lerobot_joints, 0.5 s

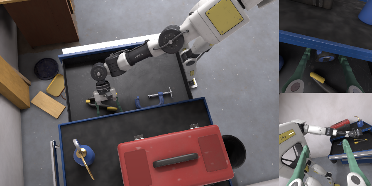R joints 78 47 -54 95 -56 56 -113, 476 -118 446, -32 94 -10, 91 27 -31, 124. L joints 67 11 -50 19 18 -81 -83, 656 549 36, -6 79 -62, 100 7 0, 102. Torso joints 558. Camera 633 893 1256, -10 -35 -93, -98 20 3
{"right_j1.pos": 78.1, "right_j2.pos": 46.9, "right_j3.pos": -53.6, "right_j4.pos": 95.0, "right_j5.pos": -55.8, "right_j6.pos": 55.8, "right_j7.pos": -112.6, "right_grip.pos": 100, "left_j1.pos": 67.3, "left_j2.pos": 10.9, "left_j3.pos": -50.4, "left_j4.pos": 19.5, "left_j5.pos": 17.8, "left_j6.pos": -80.8, "left_j7.pos": -82.9, "left_grip.pos": 83, "t1.pos": 558.2}

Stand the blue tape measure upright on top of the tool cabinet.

{"right_j1.pos": 78.1, "right_j2.pos": 46.9, "right_j3.pos": -53.6, "right_j4.pos": 95.0, "right_j5.pos": -55.8, "right_j6.pos": 55.8, "right_j7.pos": -112.6, "right_grip.pos": 100, "left_j1.pos": 67.3, "left_j2.pos": 10.9, "left_j3.pos": -50.4, "left_j4.pos": 19.5, "left_j5.pos": 17.8, "left_j6.pos": -80.8, "left_j7.pos": -82.9, "left_grip.pos": 50, "t1.pos": 558.2}
